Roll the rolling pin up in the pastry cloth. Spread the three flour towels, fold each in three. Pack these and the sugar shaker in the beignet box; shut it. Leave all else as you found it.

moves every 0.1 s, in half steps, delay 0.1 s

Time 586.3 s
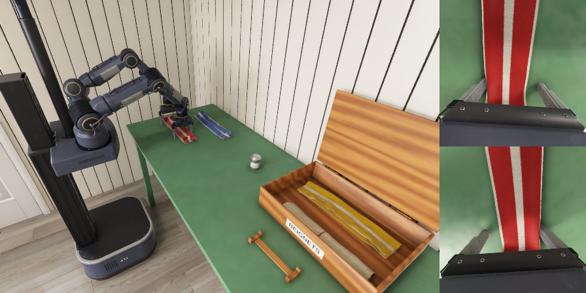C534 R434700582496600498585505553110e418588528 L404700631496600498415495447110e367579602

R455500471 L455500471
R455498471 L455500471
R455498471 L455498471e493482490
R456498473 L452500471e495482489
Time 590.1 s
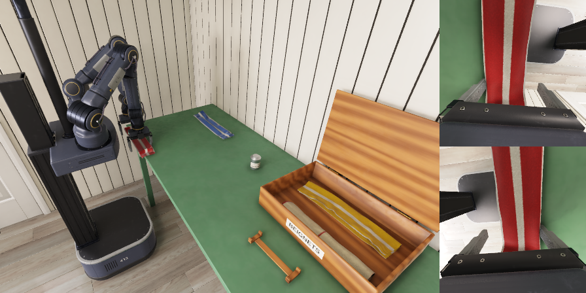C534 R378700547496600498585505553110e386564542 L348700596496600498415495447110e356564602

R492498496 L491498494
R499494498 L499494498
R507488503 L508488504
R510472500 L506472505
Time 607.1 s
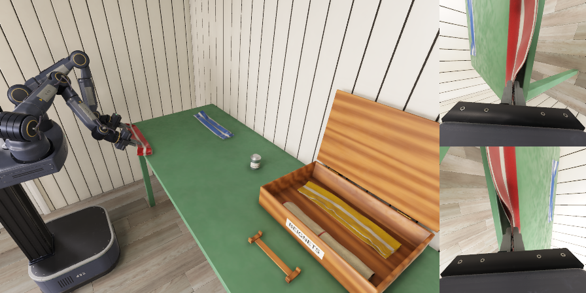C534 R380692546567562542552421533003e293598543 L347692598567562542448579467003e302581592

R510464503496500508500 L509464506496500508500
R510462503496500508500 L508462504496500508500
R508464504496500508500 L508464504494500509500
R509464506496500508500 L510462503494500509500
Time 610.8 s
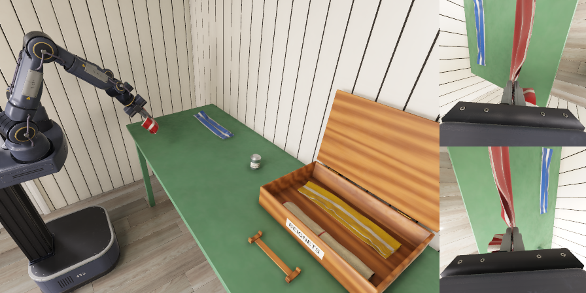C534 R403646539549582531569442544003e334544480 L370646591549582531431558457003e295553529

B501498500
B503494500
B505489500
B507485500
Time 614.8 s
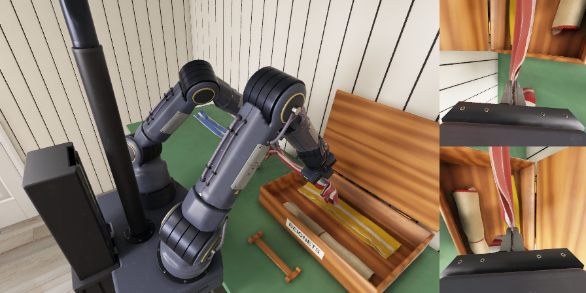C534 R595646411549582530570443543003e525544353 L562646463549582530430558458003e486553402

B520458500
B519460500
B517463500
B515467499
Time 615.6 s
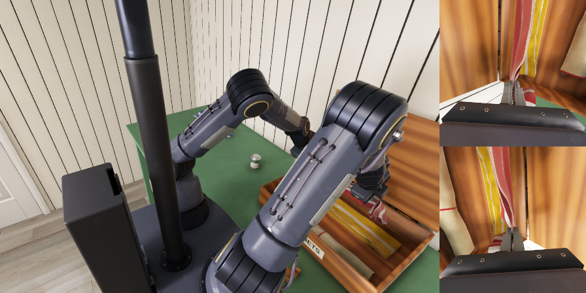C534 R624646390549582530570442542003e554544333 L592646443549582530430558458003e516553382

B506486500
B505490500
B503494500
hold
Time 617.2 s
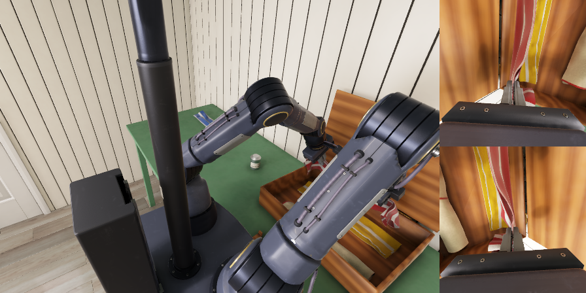C534 R635648389541588524575452546003e571551328 L603648442541588525425548454003e531561380

R535516524486498525500 L534516523485500523500
R536516526486498525500 L535518524483500524500
R538518525485500523500 L536518523483498524500
R535518521484500522500 L532516521485498521500
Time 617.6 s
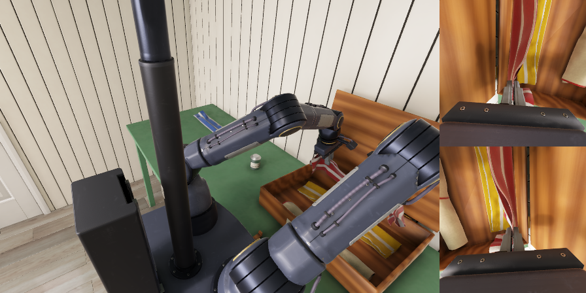C534 R643652394525595516581470550003e581562332 L611652446525595516419530450003e539571389

R519510513491500514500 L518508512491500514500
R504500505 L504502502
hold
hold
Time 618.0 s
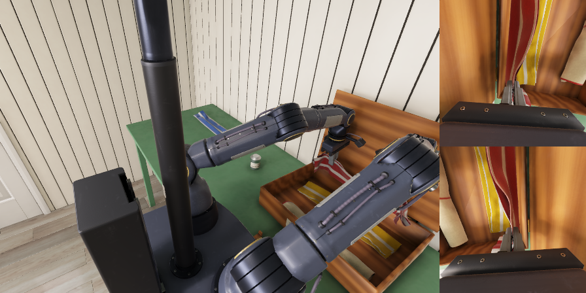C534 R648655398515599509584483552003e586572339 L615655450514599509417517448003e544580399

hold
hold
hold
hold
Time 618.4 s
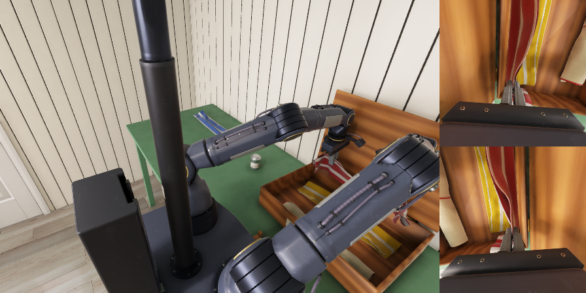C534 R648655397515598509584482552003e586572339 L615655449515599509417517448003e544580399

hold
hold
hold
hold
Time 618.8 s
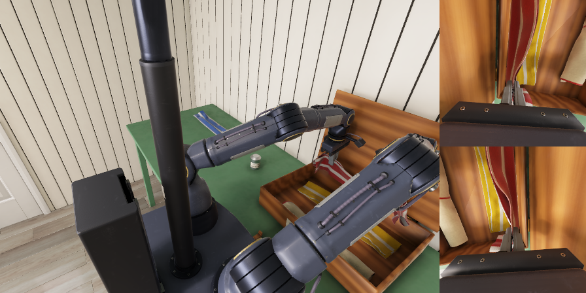C534 R648655397515598509584482552003e586572339 L615655449515599509417517448003e544580399

hold
hold
hold
hold
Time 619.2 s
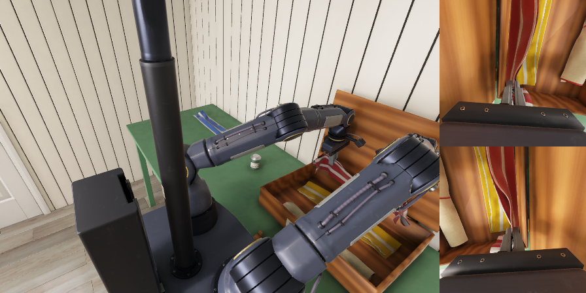C534 R648655397515598509584482552003e586572339 L615655449515599509417517448003e544580399

hold
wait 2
R499514498 L498514501500500497500e506514495
R500532500500500497500 L500532500502500496500
R501540502502500496500 L501540502502500496500
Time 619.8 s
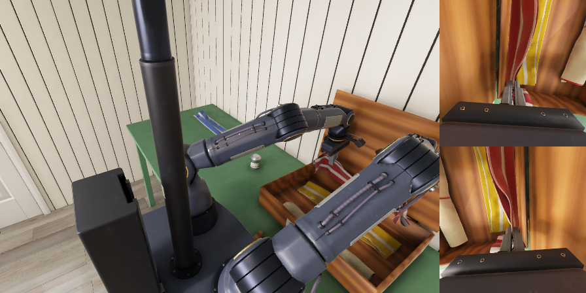C534 R648656397515598509584482552003e586573339 L615656449515598509417518448003e545581398

R498540501504500495500 L500540500502500496500
R498538501 L498538501504500495500
R500538500502500496500 L500538500
R501538502502500496500 L501538502502500496500
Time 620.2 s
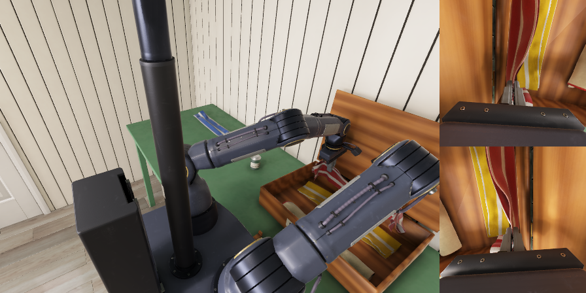C534 R649666398518598511583479552003e588576340 L616666450519598511417522448003e546584397

R498538501504500495500 L498536501502500496500
R492524496504500495500 L490526497504500495500
R486512491504500495500 L486514491504500495500
R482506488504500495500 L482506488504500495500
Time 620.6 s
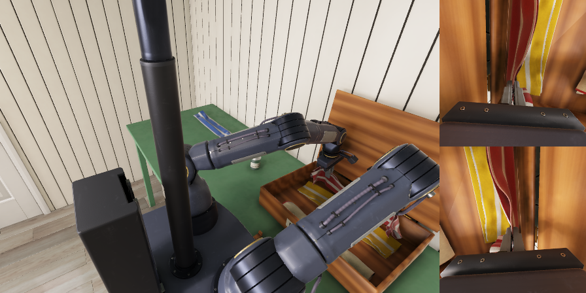C534 R648673397522597514582474551003e588576339 L615673449522597513418526449003e546585395

R480508490501500494500 L480506490504500495500
R481508491501500494500 L481508491504500495500e496494481
R481508491504500495500 L482510488504500495500e497496482
R482508488504500495500 L482510488504500495500e495492486
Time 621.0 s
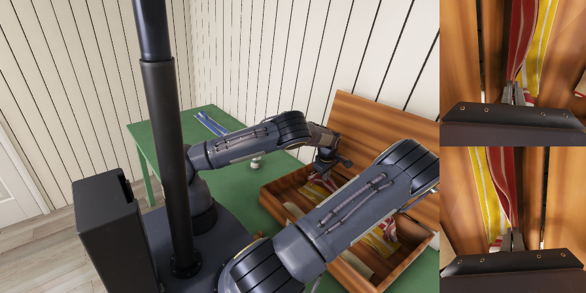C534 R645675395525596515581471551003e587573339 L612675447525596516419530449003e545583391

R482508488504500495500 L482508488504500495500e495488489
R480508490504500495500 L481508491504500495500e496490491
R480508490504500495500 L481508491501500494500e496492491
R483508490501500494500 L480508490501500494500e494492492
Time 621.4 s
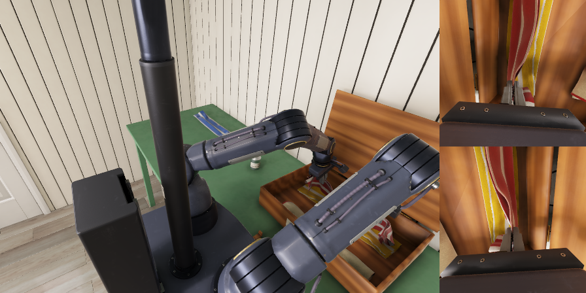C534 R641677393529594518580466550003e585570338 L609677445529594518420534450003e544580388

R483508490502500496500 L482508488504500495500e495490494
R480510490502500496500 L482510488e495492494
R479510488502500496500 L480512490503500498500e498494497
R479512488 L479512491502500496500e496494498
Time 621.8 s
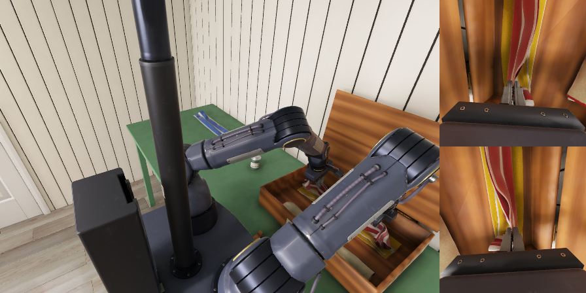C534 R638679391532593520579463549003e583568339 L605679443532593520421537451003e542577387

R482512488502500499500 L480512490e496494501
R482512488502500496500 L482512488502500499500
R482512488 L482512488502500499500
R480512490500500497500 L482512488502500496500
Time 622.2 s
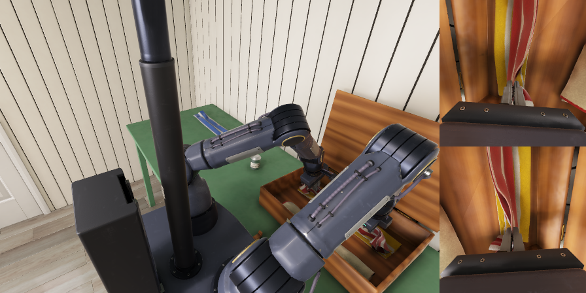C534 R634682388534592521578460549003e580567341 L601683441533592521422539451003e541576386

R480512490 L480512490
R480512490503500498500 L480512490500500497500
R479512488 L480512490
R482512488500500500500 L480512490500500500500
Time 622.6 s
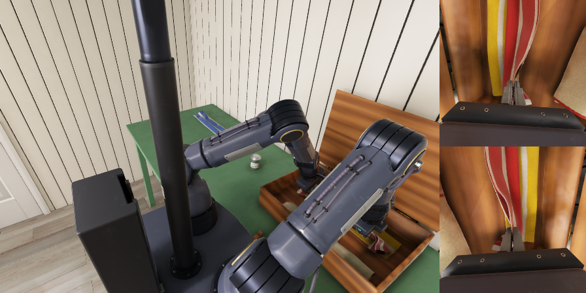C534 R630685386535591522577459548003e578566345 L598685438535591522423542452003e540573388

R483512490497500502500 L483512490500500503500
R483512490496500505500 L483512490496500505500
R483512490496500505500 L483512490496500505500
R483512490498500504500 L483512490496500505500
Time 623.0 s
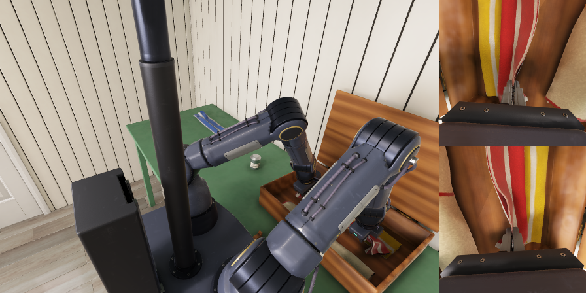C534 R626689384533592520578461549003e578566346 L594689436533592521422539451003e540573389

R484510492498500504500 L484512492498500504500
R484510492496500505500 L484512492498500504500
R484512492496500505500 L483512490496500505500
R483512490496500505500 L483510490495500506500
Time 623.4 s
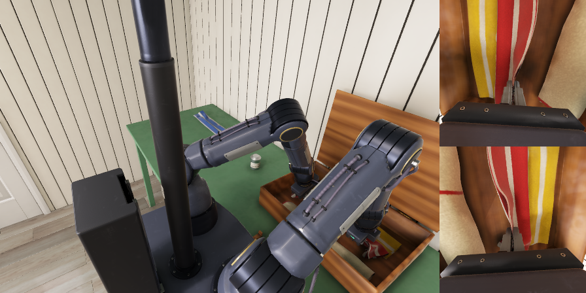C534 R624691382530593519579464550003e578567346 L591691434530593519421536451003e541574389

R483510490496500508500 L484510492496500508500e508514487
R484510492496500508500 L485510493496500508500e508516484
R487510492496500508500 L487508492495500506500e506514491
L489506495e502508496
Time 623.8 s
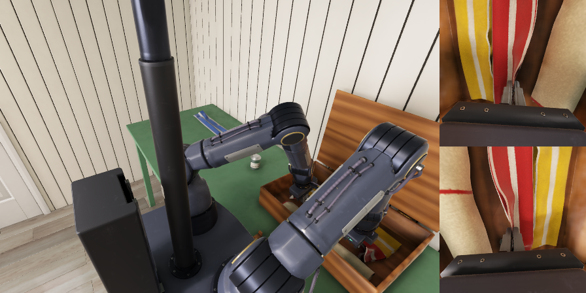C534 R621694380525595516581470551003e580568344 L588694432525595516419530449003e542576387

R496500498498500501500 Le502504499
hold
hold
hold
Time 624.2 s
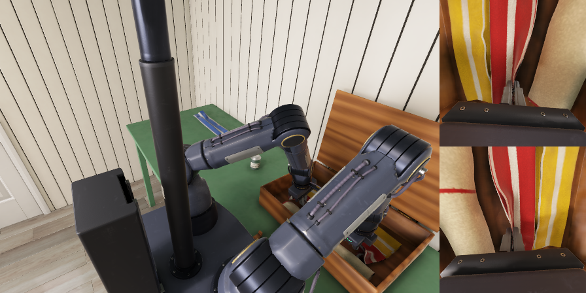C534 R620695379523596515582472551003e581569344 L587695432524596514419528449003e542576386

hold
hold
R497498500500500500510 L498498501500500500510
R497498500500500500506 L497498500500500500506
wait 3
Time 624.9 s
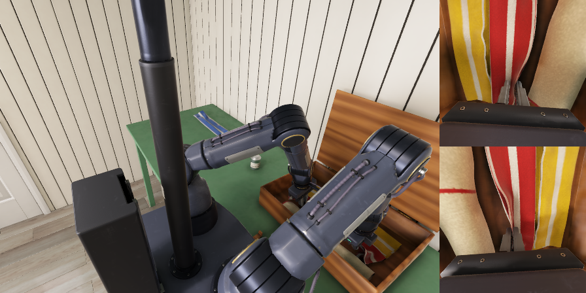C534 R620695379523596515581472551008e581569344 L587695432524596514419528449013e542576386

hold
R497498500500500500508 L499498498500500500508
hold
L497498500
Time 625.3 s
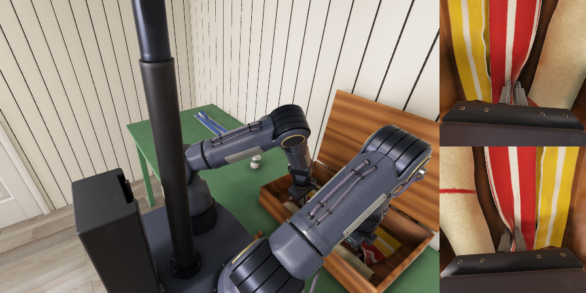C534 R620695379523596515582473551008e581569344 L587695431524596514419528449008e542576386

hold
R497498500
hold
R497498500500500500508 L497500500500500500508
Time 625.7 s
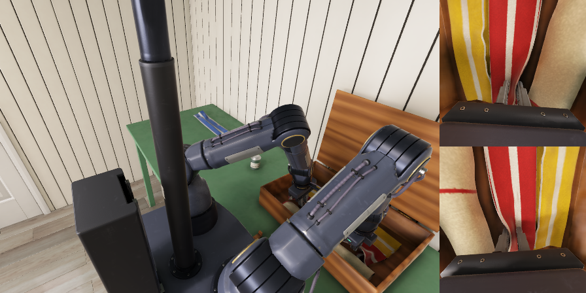C534 R619695379523596515582473551016e581569343 L587695431524596514419528449016e542576386

hold
hold
L497498500
R497498500500500500508 L497498500500500500508
R496498498
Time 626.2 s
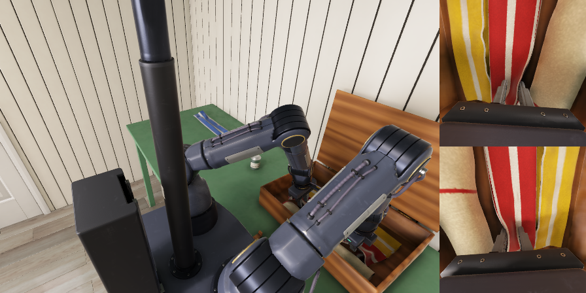C534 R619695379523596515582473551024e581569343 L587695431524596514419528449024e542576386

L497498500
hold
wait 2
R497496500 L496496498
R496490498 L496490498
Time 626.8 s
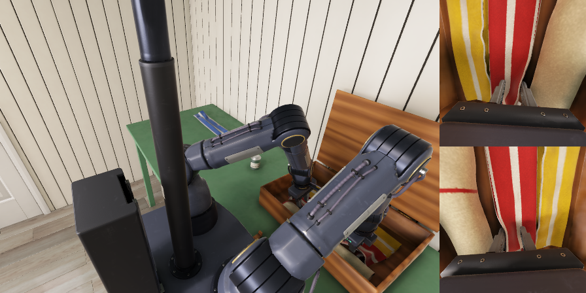C534 R619695379523596515582473551032e581569343 L587695431523596514419528449032e542576386

R493484497498500501500 L493484497498500501500
R493484497 L493484497
R493484497498500501500 L495486496500500503500
R493484497 L494484499500500503500
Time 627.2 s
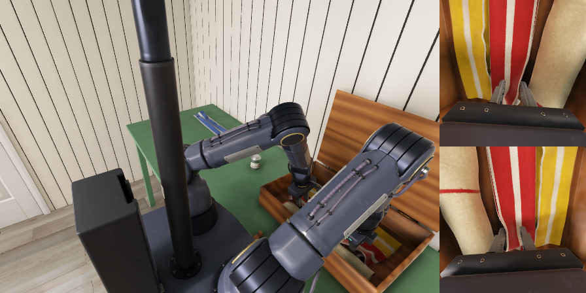C534 R618692379522597514582474551032e580566341 L586692431523596514418526449032e540574384

R494484499500500503500 L493484497
R494484499 L493484497498500501500
R496478498498500504500 L496480498498500504500
R496468498495500506500 L497470500496500505500
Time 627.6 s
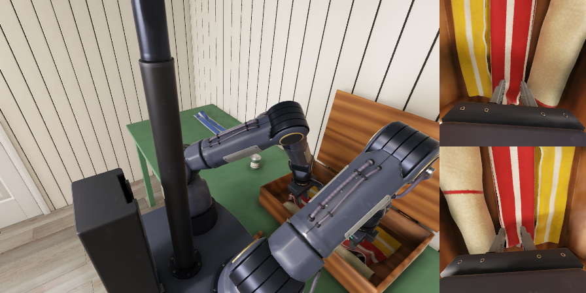C534 R618689378521597513582475551032e580565339 L585689430521597513418525449032e539573383

R499462498495500506500 L497462500496500508500
R497460500496500508500 L497458500494500509500
R497460500496500508500 L497460500494500509500
R497460500494500509500 L497460500495500506500
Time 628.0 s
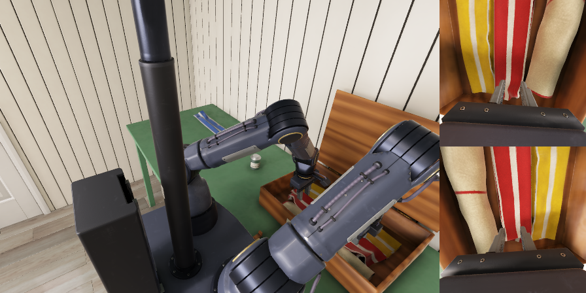C534 R617682378516598510583481552032e580562334 L585682430516598510417519448032e538570381

R496470501 L497470500496500505500
R497484500
hold
hold
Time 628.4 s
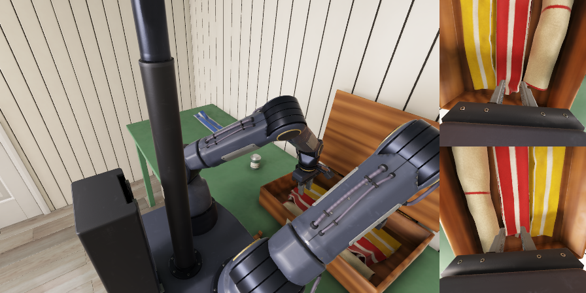C534 R617676378512599508584486553032e579559331 L585676430512599507416514447032e536568381

hold
L497498500
R497496502498500501509 L498494501500500500509
R495480511496500505500 L497478507498500504500e501502502
R492462520494500509518 L496462515494500509518e501498509
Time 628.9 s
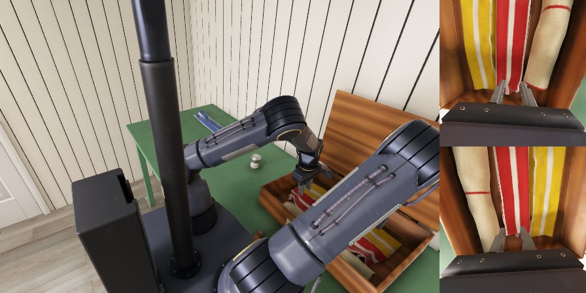C534 R617674379510599506584488553033e579560331 L585674431510599507416512447032e536568381

R490452524493500510500 L494454519491500511500e500496517
R488454528493500510523 L492456523493500510530
R487470547494500509500 L489470540494500509500
R486486562494500509526 L488486558496500508526
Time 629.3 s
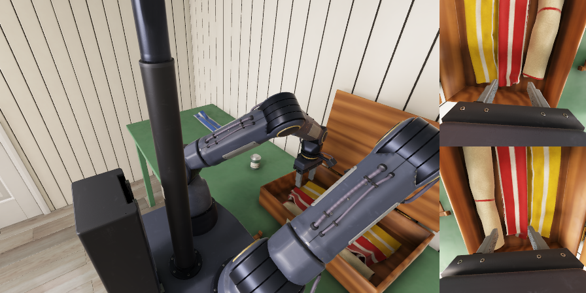C534 R615666384504600502585496553070e578559331 L584666435504600502415504447070e536567384

R484496573496500508500 L489496567496500508500
R482496574496500505526 L489496567495500506526
R481494573496500505500 L486496567496500505500e514520554
R482494567496500505500 L486494562496500505500e512522548
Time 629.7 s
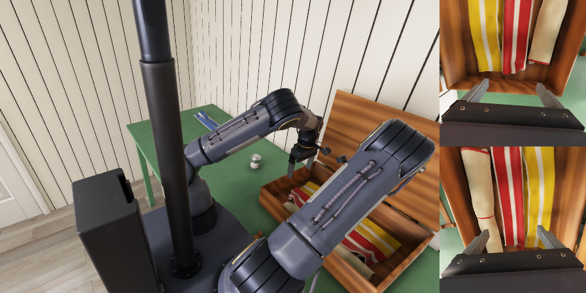C534 R612665400498600498585503553110e579565342 L582665449498600498415497447110e538569395

R490498541498500504500 L491496539
hold
R499498498
hold
